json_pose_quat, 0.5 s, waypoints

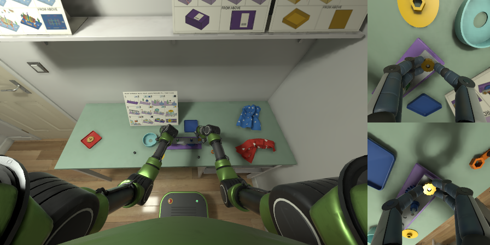R 541 -123 873, 0 1 -100, -76 -65 0, 18, tips 0 -19 145, 12 15 146, -12 17 146. L 537 126 872, 0 0 -100, 77 64 0, 18, tips 0 18 145, 12 -18 147, -12 -17 146. Base. Head 0 57. Camera 104 0 1795, 54 0 -84, 0 -100 0
{"right": {"position": [0.541, -0.123, 0.873], "rotation": [0.003, -0.909, 0.416, 0.002], "gripper": 0.018, "thumb": [0.000, -0.019, 0.145], "index": [0.012, 0.015, 0.146], "middle": [-0.012, 0.017, 0.146]}, "left": {"position": [0.537, 0.126, 0.872], "rotation": [0.001, -0.424, -0.905, 0.001], "gripper": 0.018, "thumb": [0.000, 0.018, 0.145], "index": [0.012, -0.018, 0.147], "middle": [-0.012, -0.017, 0.146]}, "base": [0.000, 0.000, 0.000], "head": [0.001, 1.000]}

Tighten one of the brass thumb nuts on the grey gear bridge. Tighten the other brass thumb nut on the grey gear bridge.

{"right": {"position": [0.541, -0.122, 0.873], "rotation": [0.003, -0.909, 0.417, 0.002], "gripper": 0.003, "thumb": [0.000, -0.007, 0.140], "index": [0.012, 0.006, 0.143], "middle": [-0.012, 0.006, 0.142]}, "left": {"position": [0.537, 0.126, 0.873], "rotation": [0.001, -0.426, -0.905, 0.001], "gripper": 0.035, "thumb": [0.000, 0.029, 0.145], "index": [0.012, -0.028, 0.146], "middle": [-0.012, -0.028, 0.147]}}
